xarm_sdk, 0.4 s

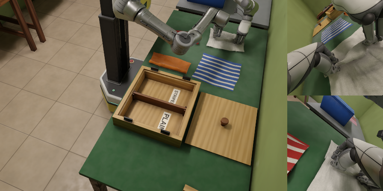R 600 112 31, 0 1 -100, -1 100 1, 0, tips 17 42 133, 24 62 134, 7 53 136, -11 52 131. L 750 116 17, 0 -1 -100, 0 100 -1, 0, tips 16 -37 135, 26 -53 135, 6 -53 136, -11 -51 132. Base. Camera 640 -1365 1064, -22 59 -77, 93 37 1
right.set_servo_cartesian([599.7, 111.7, 31.1, 179.6, -0.2, -179.7])
right.set_gripper_position(0)
right.move_thumb(17.2, 41.7, 133.3)
right.move_index(24.1, 62.0, 134.1)
right.move_middle(6.6, 52.6, 136.5)
right.move_ring(-11.4, 52.2, 131.1)
left.set_servo_cartesian([750.4, 116.2, 17.4, -179.2, -0.1, -179.9])
left.set_gripper_position(0)
left.move_thumb(16.3, -37.4, 134.8)
left.move_index(26.0, -52.6, 135.2)
left.move_middle(6.1, -52.6, 136.2)
left.move_ring(-11.1, -51.4, 131.7)
base.move(0.0, 0.0, 0.0)

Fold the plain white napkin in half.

right.set_servo_cartesian([598.9, 117.7, 41.2, 180.1, -0.1, -179.7])
right.move_thumb(17.1, 47.7, 131.4)
right.move_index(24.1, 61.9, 134.1)
right.move_middle(5.8, 48.4, 133.6)
left.set_servo_cartesian([750.3, 120.8, 40.0, -180.1, -0.1, -179.9])
left.set_gripper_position(3)
left.move_thumb(17.2, -49.9, 130.8)
left.move_index(23.5, -45.3, 132.1)
left.move_middle(5.8, -47.4, 133.6)
left.move_ring(-11.1, -52.0, 131.5)
base.move(-0.1, 0.2, 0.0)
